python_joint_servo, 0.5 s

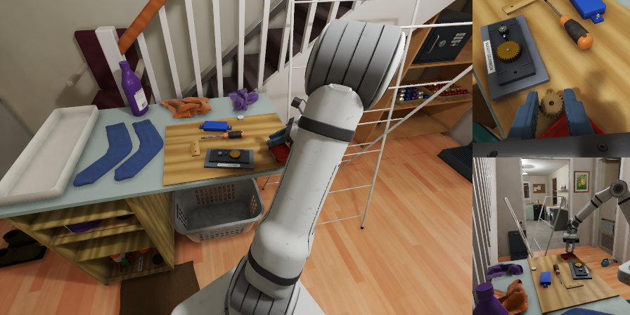R joints 62 23 113 54 69 49, 417 -313 79, 60 48 -64, 62 -78 -1, 28. Torso joints 323. Camera -8 106 567, 60 -38 -70, -53 -85 0
arm.servo_j([1.081, 0.393, 1.965, 0.936, 1.208, 0.847])
arm.gripper.move(0.028)
torso.move(0.323)

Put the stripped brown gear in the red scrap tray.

arm.servo_j([1.148, 0.454, 1.916, 0.921, 1.216, 0.823])
arm.gripper.move(0.026)
